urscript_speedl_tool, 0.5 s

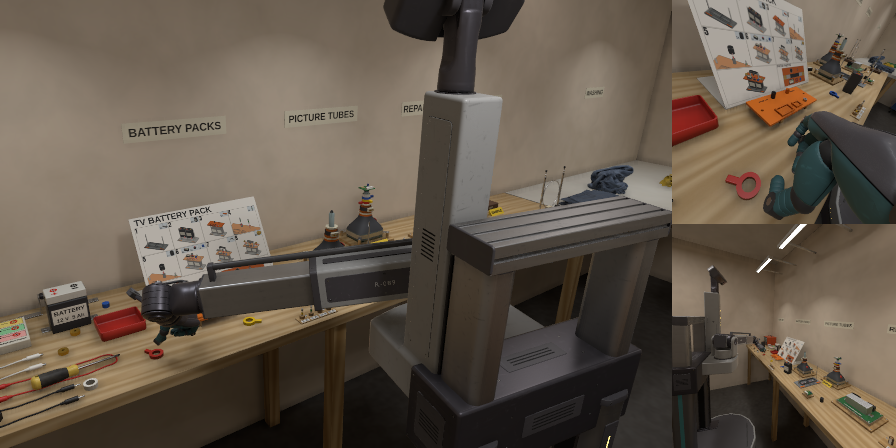R -408 745 1128, -35 92 19, 49 0 87, 25, tips 16 17 106, 16 79 105, 7 36 87, -8 32 78, -18 32 70. Base. Camera 1603, 1 35 94, 100 -2 0

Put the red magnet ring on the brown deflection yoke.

speedl(in_tool([-0.003, -0.052, 0.034, 0.03, 0.00, -0.09]), a=5)
rq_move(186)
set_thumb([0.000, 0.000, 0.000])
set_index([0.000, 0.000, 0.000])
set_middle([0.000, 0.000, 0.000])
set_ring([0.000, 0.000, 0.000])
set_little([0.000, 0.000, 0.000])
set_base([0.000, 0.000, 0.000])
